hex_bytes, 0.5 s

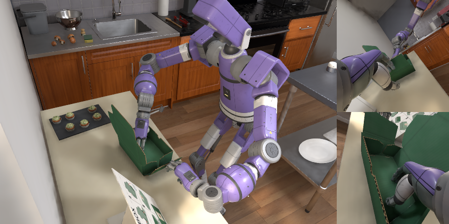R -78 905 921, 0 100 -1, -18 -1 -98, 55, tips 12 9 124, 21 77 125, 4 79 125, -12 80 122. L 74 847 705, -38 76 52, 48 64 -59, 42, tips 15 -18 124, 21 -75 125, 4 -75 125, -12 -76 122. Base. Camera 1772, 3 60 80, 100 -5 0

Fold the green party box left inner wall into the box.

800800800800800800964800800800800800800800800800800800800831524A0590D80480C8FF800800800800800800800800800800800800800800800
